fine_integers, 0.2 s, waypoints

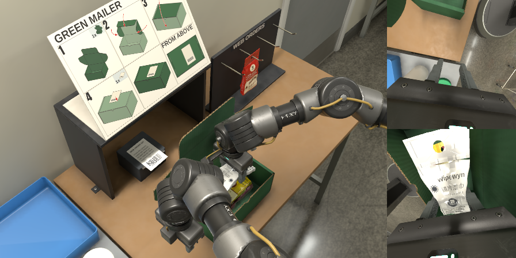R 606 -20 129, -4 -11 -99, 96 -27 -1, 59. L 597 280 219, -2 -7 -100, -98 22 0, 40. Base. Camera 337 665 1190, 33 -55 -76, -86 -51 0
60591,-2041,12865,24504,18565,-1433,5915,59708,28017,21917,19301,-24080,616,4017,0,0,0

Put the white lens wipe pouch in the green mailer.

60667,-2254,12883,24519,18516,-1335,5788,59721,27851,21946,19200,-24170,586,4017,3,0,-4
